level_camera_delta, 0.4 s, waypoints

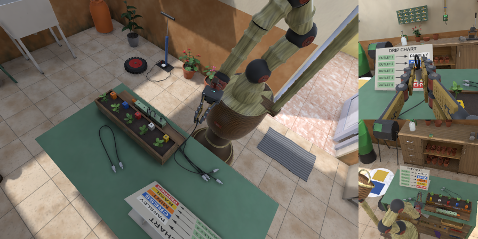R 147 606 402, -47 8 -88, -88 8 48, 13. Base. Camera 920, 8 84 54, 100 -9 0

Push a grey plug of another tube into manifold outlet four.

R400566611499528508487
